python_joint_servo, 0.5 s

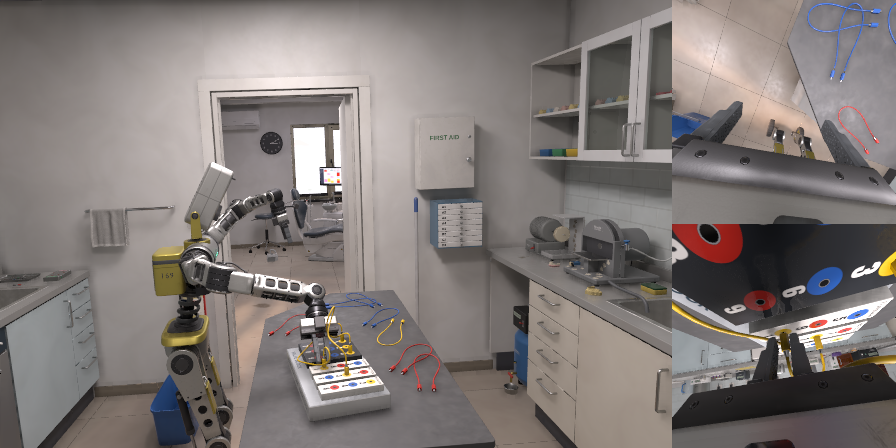R joints 106 71 -123 76 -126 80 102, 441 -656 89, 0 -70 -71, 100 1 0, 17. L joints 132 55 -102 108 109 -96 57, 418 240 288, 24 0 -97, 8 -100 2, 110. Torso joints 474. Base. Camera 271 -1954 679, 17 97 -15, 98 -17 -4
right.servo_j([1.858, 1.238, -2.142, 1.319, -2.197, 1.403, 1.777])
right.gripper.move(0.017)
left.servo_j([2.302, 0.957, -1.776, 1.880, 1.895, -1.675, 0.995])
left.gripper.move(0.110)
torso.move(0.474)
base.move(0.000, 0.000, 0.000)

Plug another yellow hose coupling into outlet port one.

right.servo_j([1.866, 1.237, -2.142, 1.332, -2.222, 1.426, 1.793])
right.gripper.move(0.000)
left.servo_j([2.301, 0.958, -1.776, 1.881, 1.894, -1.674, 0.996])
